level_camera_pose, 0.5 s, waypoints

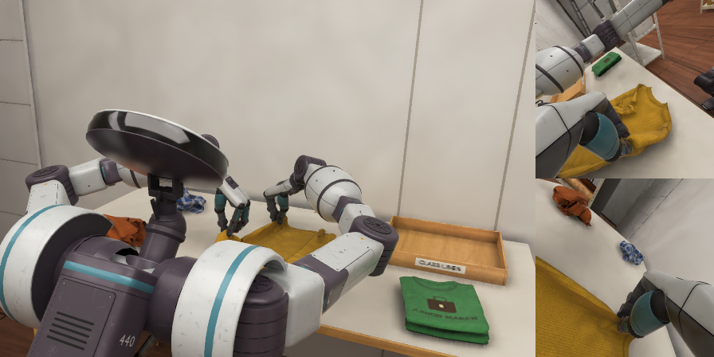R 50 638 1588, 3 98 20, -79 -10 61, 0, tips 22 47 155, 30 64 155, 5 61 155. L -103 579 1341, -12 99 6, -91 -13 39, 0, tips 20 -45 154, 27 -64 155, 6 -62 155. Base. Camera 1487, 1 30 96, 100 -3 0
R512659647503598520421490561000t500500500i500500500m500500500 L474645585488599506409487539000t500500500i500500500m500500500 B500500500

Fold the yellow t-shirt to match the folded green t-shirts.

R516659645495596526421480559000t500515496i499492497m501496498 L485645580478597512413475543000t503477492i501517493m501507496
